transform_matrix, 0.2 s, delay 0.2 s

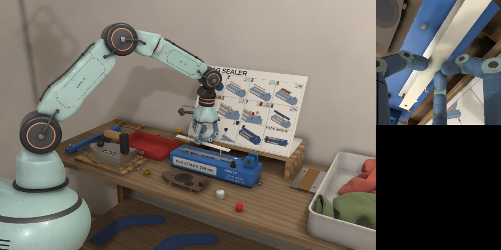R 365 -391 107, -5 8 -100, 99 -14 -6, 14, tips 0 -23 134, 11 6 131, -6 7 133. Base. Camera -871 -800 665, 88 33 -35, 35 -94 -1
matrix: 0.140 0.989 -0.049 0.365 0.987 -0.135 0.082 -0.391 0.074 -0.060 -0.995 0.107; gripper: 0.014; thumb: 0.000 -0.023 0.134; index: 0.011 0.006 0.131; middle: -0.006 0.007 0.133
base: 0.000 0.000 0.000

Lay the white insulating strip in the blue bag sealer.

matrix: 0.187 0.981 -0.054 0.365 0.979 -0.182 0.087 -0.402 0.075 -0.069 -0.995 0.093; gripper: 0.000; thumb: 0.000 -0.019 0.131; index: 0.011 0.006 0.130; middle: -0.004 0.002 0.130
